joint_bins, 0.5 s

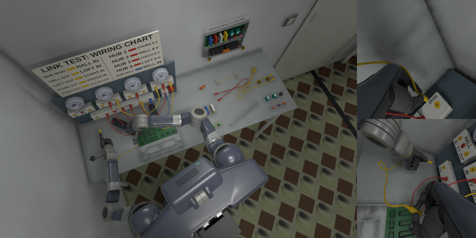R joints 7 68 -74 71 57 -71 15, 536 65 162, -13 -13 -98, 70 69 -18, 0, tips 18 35 106, 19 55 108, 7 45 63, -10 43 56, -22 42 51. L joints 46 46 -82 66 13 -34 -157, 694 260 89, 98 -18 -5, 0 -26 96, 0, tips 15 -37 124, 17 -53 126, 6 -45 64, -10 -42 57, -22 -42 52. Torso joints 690. Base. Camera 38 51 1474, 31 -18 -93, -57 -82 -3

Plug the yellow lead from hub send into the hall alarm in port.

128 128 128 129 128 128 129 1 128 128 128 128 128 128 128 128 128 128 128 128 128 128 128 85 149 133 75 144 148 138 0 128 128 128 128 128 128 128 128 128 128 128 128 128 128 128 128 128 128 128
